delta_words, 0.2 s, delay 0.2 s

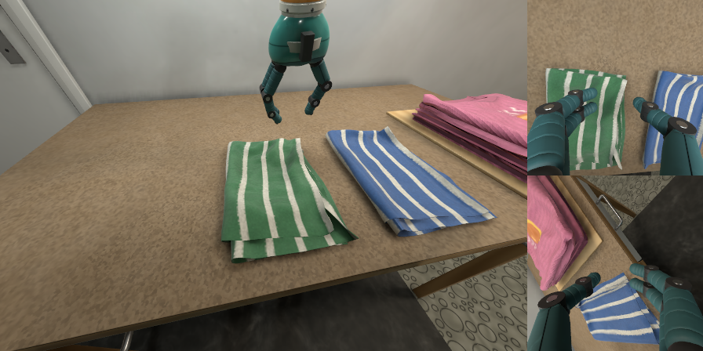R 393 147 116, 31 85 42, -39 51 -76, 40, tips 0 -29 146, 12 28 146, -12 28 146. L 59 144 346, 6 98 18, 98 -8 15, 50, tips 0 34 145, 12 -33 147, -12 -33 147. Base. Head 14 43. Camera 1050, 0 68 73, 100 0 0

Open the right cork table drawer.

R right 74 down 26 near 18 tipaway 8 ccw 9 tipright 2t500500500i500500500m500500500 L left 36 up 3 near 6 tipnear 3 open 1t500500500i500500500m500500500 B500500500
